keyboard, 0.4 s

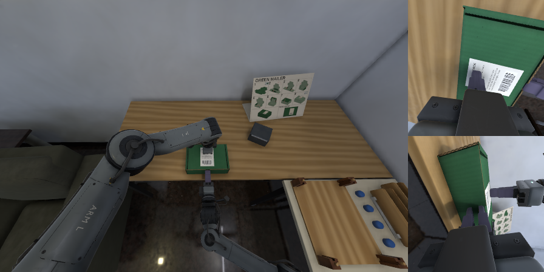R 20 741 228, -2 24 97, -1 -97 24, 14. L 17 705 357, -1 99 16, 2 16 -99, 0. Base. Head 0 57. Camera 798, 0 84 54, 100 0 0

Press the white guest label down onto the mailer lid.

R> x1 L> f1 s41
